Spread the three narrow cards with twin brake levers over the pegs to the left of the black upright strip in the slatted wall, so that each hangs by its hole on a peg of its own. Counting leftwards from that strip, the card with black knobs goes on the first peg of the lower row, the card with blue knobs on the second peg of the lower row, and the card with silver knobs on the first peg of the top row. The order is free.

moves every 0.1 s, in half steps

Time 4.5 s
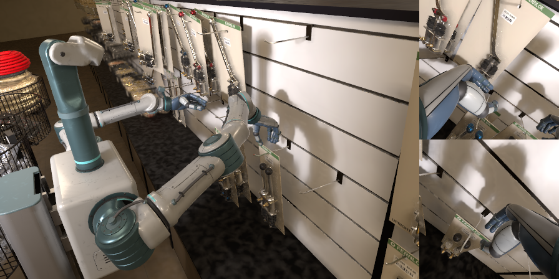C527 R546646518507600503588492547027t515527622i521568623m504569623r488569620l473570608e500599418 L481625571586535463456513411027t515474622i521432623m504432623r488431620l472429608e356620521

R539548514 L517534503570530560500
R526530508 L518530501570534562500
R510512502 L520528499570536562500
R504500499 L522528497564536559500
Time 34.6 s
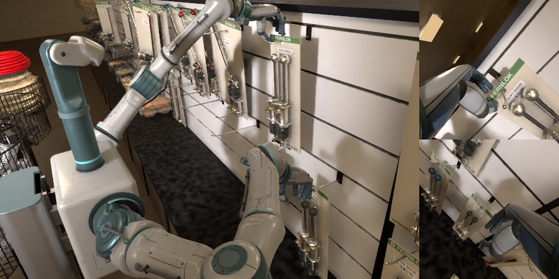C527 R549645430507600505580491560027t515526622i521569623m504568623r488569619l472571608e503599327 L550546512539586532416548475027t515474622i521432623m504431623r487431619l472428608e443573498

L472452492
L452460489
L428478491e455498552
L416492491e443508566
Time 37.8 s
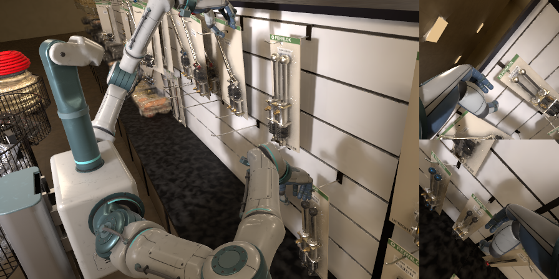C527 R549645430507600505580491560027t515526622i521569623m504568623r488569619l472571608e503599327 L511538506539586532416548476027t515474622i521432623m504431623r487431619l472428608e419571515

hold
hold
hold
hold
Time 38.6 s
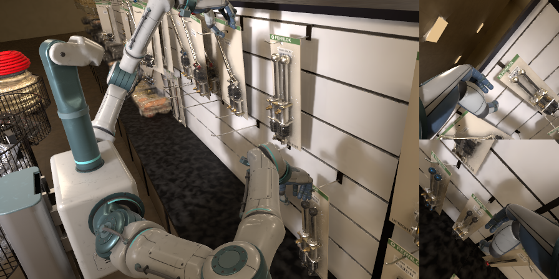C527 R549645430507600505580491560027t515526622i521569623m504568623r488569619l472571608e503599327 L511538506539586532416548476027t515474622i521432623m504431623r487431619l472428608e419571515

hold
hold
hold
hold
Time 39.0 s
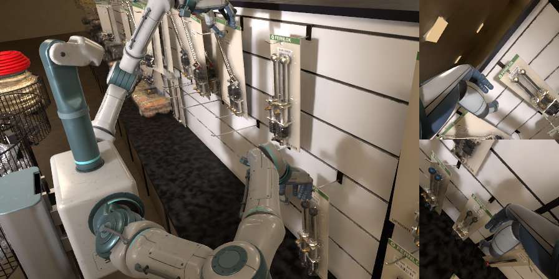C527 R549645430507600505580491560027t515526622i521569623m504568623r488569619l472571608e503599327 L511538506539586532416548476027t515474622i521432623m504431623r487431619l472428608e419571515

hold
hold
hold
hold
hold
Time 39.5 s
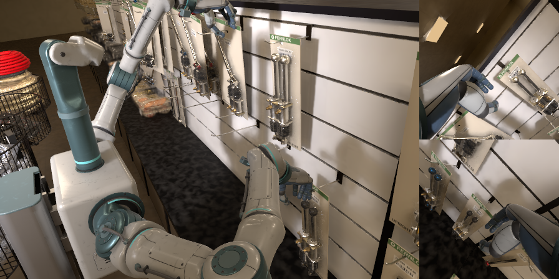C527 R549645430507600505580491560027t515526622i521569623m504568623r488569619l472571608e503599327 L511538506539586532416548476027t515474622i521432623m504431623r487431619l472428608e419571515

hold
hold
hold
hold
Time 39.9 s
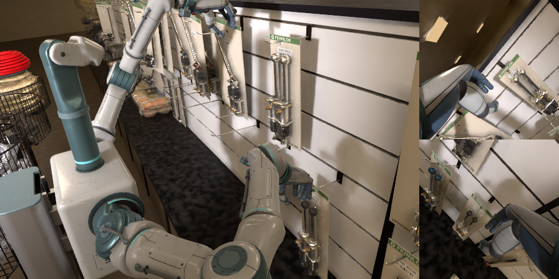C527 R549645430507600505580491560027t515526622i521569623m504568623r488569619l472571608e503599327 L511538506539586532416548476027t515474622i521432623m504431623r487431619l472428608e419571515

done
